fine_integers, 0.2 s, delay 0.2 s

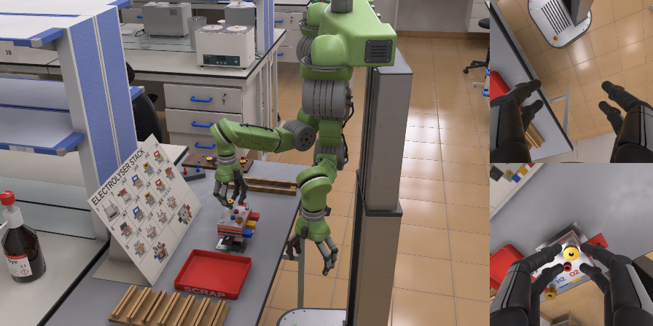R 370 32 122, -5 5 -100, -70 -71 0, 27, tips 19 -21 147, 18 21 147, -18 21 147, -18 -20 147. L 113 347 131, 0 0 -100, -83 56 0, 93, tips 18 54 147, 18 -54 147, -18 -55 146, -18 55 147. Base. Camera 180 1517 1076, 8 -88 -48, -100 -8 -4
36998,3175,12217,-28846,11772,1030,2661,1854,-2113,14699,1842,2148,14669,-1842,2077,14658,-1842,-2050,14651,11324,34726,13090,14781,-27709,-21,9259,1840,5417,14658,1842,-5441,14674,-1842,-5461,14647,-1842,5479,14653,0,0,0

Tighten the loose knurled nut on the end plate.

35899,2641,12218,-31320,1982,1126,2640,1854,-2170,14645,1842,2140,14663,-1842,2058,14667,-1842,-2033,14658,11337,34739,13088,14770,-27713,-11,9291,1839,5412,14660,1842,-5493,14664,-1842,-5514,14636,-1842,5547,14644,1,0,2
